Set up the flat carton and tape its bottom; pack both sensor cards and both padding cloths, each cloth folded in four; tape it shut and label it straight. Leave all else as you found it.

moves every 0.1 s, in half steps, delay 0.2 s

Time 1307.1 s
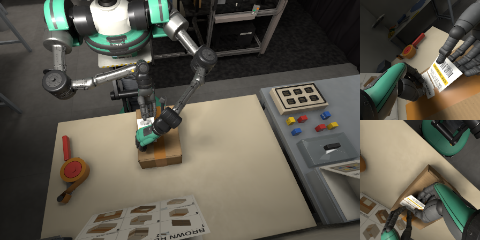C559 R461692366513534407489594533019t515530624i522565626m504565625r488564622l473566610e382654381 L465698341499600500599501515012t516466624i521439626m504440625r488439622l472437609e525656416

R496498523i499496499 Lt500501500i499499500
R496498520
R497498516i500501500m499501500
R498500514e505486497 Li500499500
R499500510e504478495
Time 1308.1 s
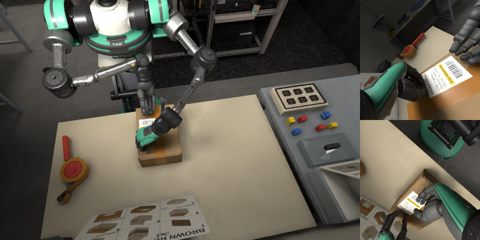C559 R460691374513534407489594533018t515530624i521563625m504564625r488564622l473566610e383651380 L465698341500600500599500515012t515467624i521440625m504440625r488439622l472437609e525656416

hold
Li500498501
hold
R500500497
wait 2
R500500500 Li501497501
hold
R496492499t500498500i500503500m500502500r500502500l500502500 L501504498
R489478498e491480495 L502496501i500496501
R474462496t500494500i500506500m500505500r500505500l500505500e478456489 L500490500
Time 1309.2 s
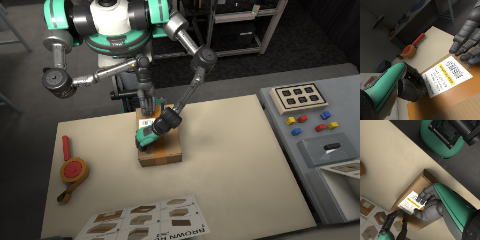C559 R460691374513534407489594533018t515530624i521563625m504564625r488564622l473566610e383651380 L465698341499600500599501515012t515467624i521441625m504440625r488439622l472437609e525656416

R463450494e469432487 L500482500i500498501
R454448489503504497500t500495500i500505500m500505500r500505500l500505500e455436488 L499482502t500502500i500499500m500497500r500497500l500497500
R450454481508514491500t500493500i500507500m500507500r500508500l500507500e446444492 L499488504i500500499
R448460471512522486500t500495500i500504500m500505500r500505500l500505500e437458496 L499496507t500505500i500497499m500494500r500495500l500495500
R446464461513526485500t500491500i500508500m500508500r500508500l500508499e433476500 L499498510498502499500m500496500
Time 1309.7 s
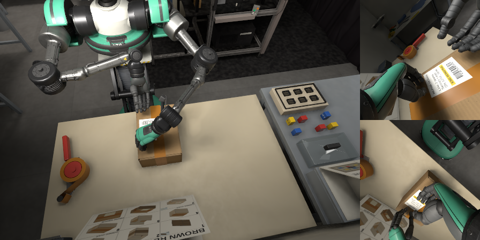C559 R453681373513535407490594533030t515524624i521569625m504569625r488570622l473572610e377640378 L465695341500600500599500515015t515468624i521437626m504440625r488438622l472437609e526655416

R444470454514526483500t500496500i500503500m500503500r500503500l500503499 L501500514t500505500i500496500m500495500r500496500l500496500
R444472449514526483500t500492500i500508500m500507500r500507500l500506500 L501498514t500504500i500496500m500496500r500496500l500496500
R445478450513526485500t500497500i500503500m500503500r500503500l500503500 L498500514t500505500i500495500m500496500r500495500l500495500
R448484453513528485500t500492500i500508500m501508500r500508500l500508500 L498498511501500498500m500497500
R452488458512528484500t500497500i500503500m501503500r500503500l500503500 L499500507m500498500
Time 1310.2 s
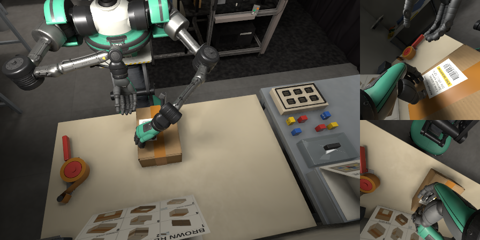C559 R438673363499545411511589544048t515515624i521578625m503578625r488579622l473581609e359634378 L465695344500600499599500514027t515474624i521433625m504432625r488432622l473430609e528655418

R455490461513526482500t500493500i500507500m500507500r500507500l500506500 L499500504
R455490463514526483500t500497500i500503500m500503500r500503500l500502500 L499500504t500501500m500499500l500499500
R456492465514528483500t500492500i500507500m500508500r500508500l500505499 L499500504
R458492466513528485500t500497500i500503500m500503500r500503500l500502499 L500500506
R459492467512526484500t500492500i500507500m500507500r500507500l500506498
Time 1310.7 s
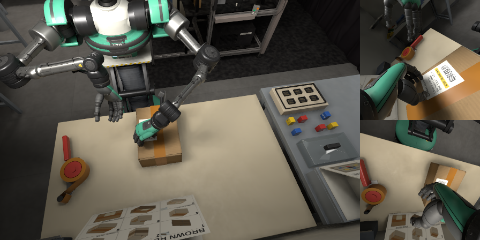C559 R425670352486557419535580549065t515507624i521587625m504587625r488588622l473590609e345636382 L465695346501600500599499514034t515477624i521429625m504429625r488428622l473426609e528655418

R459492467513526482500t500497500i500503500m500503500r500503500l500504499 L499500504i500499500r500499500
R459494467514528483500t500492500i500508500m500508500r500508500l500507497 L497502503
R462494467514528483500t500497500i500504500m500504500r500504500l500503499
R465496470513526482500t500492500i499504501m500508500r500508500l499506497 L500502503
R468496472512524484500t500496500i500503500m500504500r500504500l499504498 Lt500501500m500499500l500499500
